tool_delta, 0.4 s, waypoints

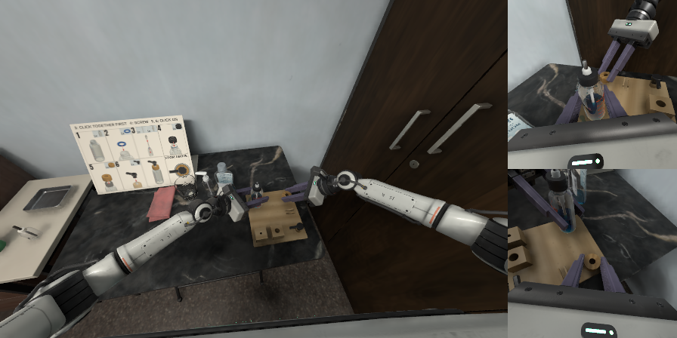R 141 606 400, -60 74 29, 43 0 90, 39. L 29 573 381, 73 44 52, 58 0 -82, 47. Base. Head -4 48. Camera 1348, 0 74 67, 100 0 0

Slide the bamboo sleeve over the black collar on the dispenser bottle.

R538495468500500500488 L500500500500500500493 B500500500 E500500
